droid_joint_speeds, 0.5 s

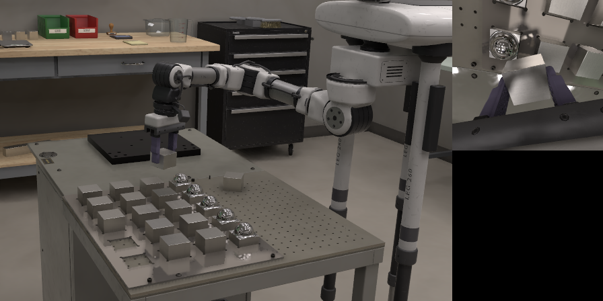R joints 75 96 -80 104 -84 97 -85, 699 -189 97, 4 -1 -100, 90 43 3, 51. Torso joints 542. Base. Camera 1306 1357 619, -44 -85 -29, -89 45 4

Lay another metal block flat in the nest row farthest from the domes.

[-0.58, 0.07, -0.10, -0.29, -0.03, -0.05, 0.54, 0.63, 0.000, 0.000, 0.000, 0.000]
